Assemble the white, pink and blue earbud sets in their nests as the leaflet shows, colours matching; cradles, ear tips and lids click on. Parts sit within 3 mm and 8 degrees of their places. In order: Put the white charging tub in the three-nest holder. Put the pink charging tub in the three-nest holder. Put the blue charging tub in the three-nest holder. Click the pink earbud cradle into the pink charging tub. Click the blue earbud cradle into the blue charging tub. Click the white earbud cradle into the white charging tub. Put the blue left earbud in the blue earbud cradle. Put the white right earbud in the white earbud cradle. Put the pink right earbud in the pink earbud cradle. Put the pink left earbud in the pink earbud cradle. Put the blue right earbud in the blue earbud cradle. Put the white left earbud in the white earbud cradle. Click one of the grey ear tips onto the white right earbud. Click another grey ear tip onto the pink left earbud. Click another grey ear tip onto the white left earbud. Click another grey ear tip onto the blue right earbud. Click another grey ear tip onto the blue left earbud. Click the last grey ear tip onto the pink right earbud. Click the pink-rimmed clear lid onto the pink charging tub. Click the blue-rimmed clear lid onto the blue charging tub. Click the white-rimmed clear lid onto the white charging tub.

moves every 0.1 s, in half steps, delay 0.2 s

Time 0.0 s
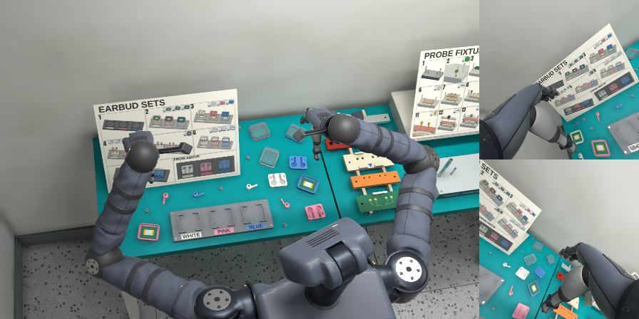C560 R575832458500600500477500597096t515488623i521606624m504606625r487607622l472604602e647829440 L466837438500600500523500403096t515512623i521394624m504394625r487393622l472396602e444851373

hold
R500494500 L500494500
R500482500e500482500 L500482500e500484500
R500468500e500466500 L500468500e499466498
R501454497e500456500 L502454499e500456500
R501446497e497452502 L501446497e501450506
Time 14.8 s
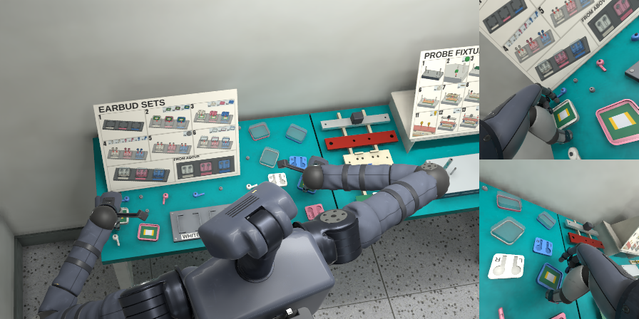C560 R587905466500600500537500593044t515507625i515587626m506544575r490540566l479539559e648821421 L440911432501600500509500400044t515493625i515413626m506457575r490460567l478461559e415861331

hold
hold
Lt500494500i500507500
Lt500491500i500511500
Lt500491500i500511500
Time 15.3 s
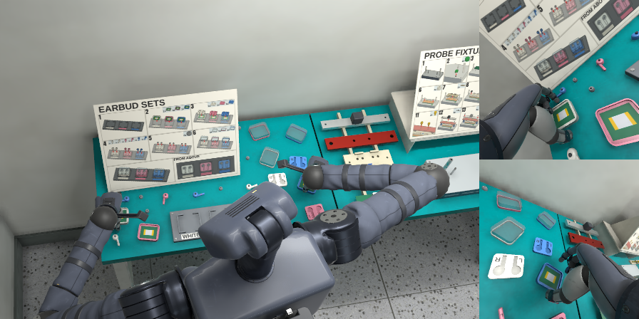C560 R587905466500600500537500593044t515507625i515587626m506544575r490540566l479539559e648821421 L440911432500600500509500400042t515492625i515414626m506457575r490460567l478461559e415862331

Lt500492500i500505500
Lt500501499r500500499
Lt500497499i501506499m500500498r500500498l501500499
Lt500495499i501509499m500500497r500500497l501500497
Lm500500497r500500497
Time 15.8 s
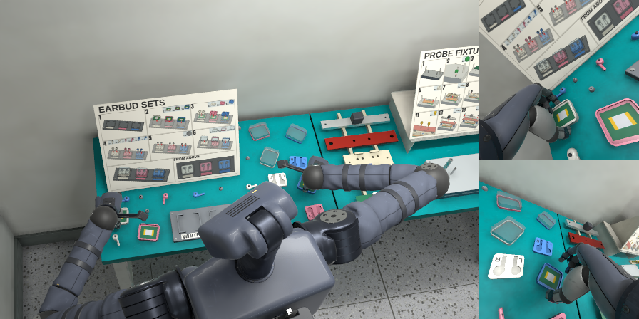C560 R587905466500600500537500593044t515507625i515587626m506544575r490540566l479539559e648821421 L440911432500600500509500400032t515487625i515422626m506457574r490460566l478461559e415862331

Lt501490499i501509499m500500497r500500497l501500497
Lm500500497r500500497
Lm500500497r500500497l501499498
Lm500500497r500500497l500500498
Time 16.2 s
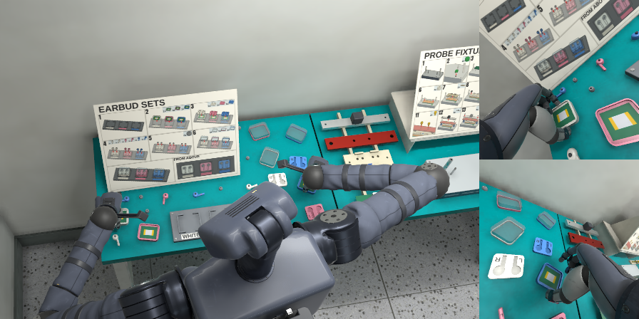C560 R587905466500600500537500593044t515507625i515587626m506544575r490540566l479539559e648821421 L440911432500600500509500400031t515487624i515424625m506457571r490460563l479461556e415862331

hold
L500496500m500500497r500499497l500500498
L500490500
L508478498500498500500m500500497
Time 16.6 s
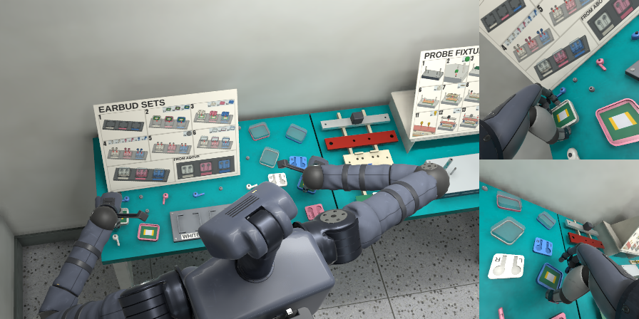C560 R587905466500600500537500593044t515507625i515587626m506544575r490540566l479539559e648821421 L440911432500600500509500400031t515486624i516424626m506457567r490460559l479461554e415862331

L524464498m500499498r499499499l500499499
L545458498498498501500
R502500499 L567458497497496502500
L582470495494496501500i500509499m500499499r500499499l500499499
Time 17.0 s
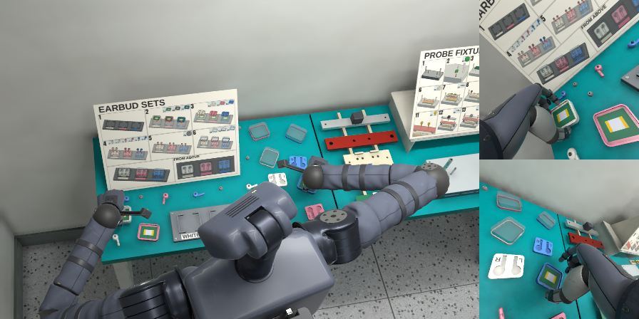C560 R587905466500600500537500593044t515507625i515587626m506544575r490540566l479539559e648821421 L443906432500600500510500401031t515486624i516424626m506456564r490459557l479460552e415861332

L589486496494496501500e534530545
L591496495495496503500
L591500495495496503500
L591502495494496501500
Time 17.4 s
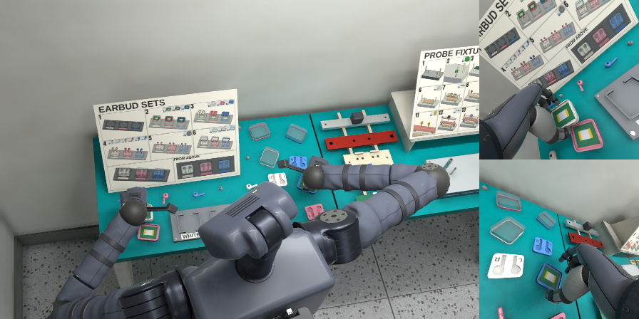C560 R588905466500600500537500593044t515507625i515587626m506544575r490540566l479539559e648821421 L464901430499600496514496401032t515486624i515424626m506455563r490458556l478459551e423869342

L591506495494494501500
L587510495497494502500
L578516495497496502500
L563516497497498502500
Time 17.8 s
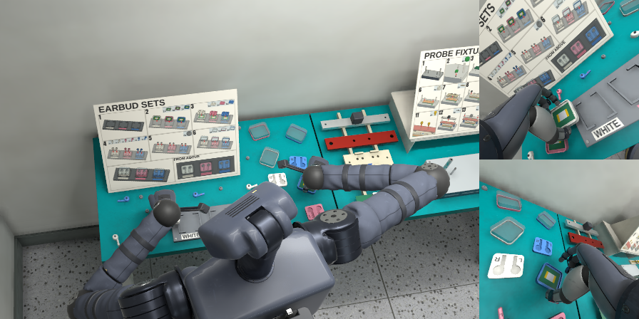C560 R588905466500600500537500593044t515507625i515587626m506544575r490540566l479539559e648821421 L483902429498600492518493402032t515486624i515424626m506455563r490458556l478459551e436876352

L545512498
L524506498
L509502500499500498500
hold
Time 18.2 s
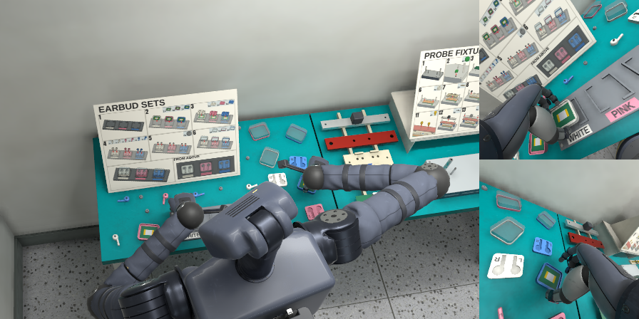C560 R588905466500600500537500593044t515507625i515587626m506544575r490540566l479539559e648821421 L494904428497600491519491402032t515486624i515424626m506455563r490458556l478459551e444879355

hold
L499500498
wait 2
L500500500
hold
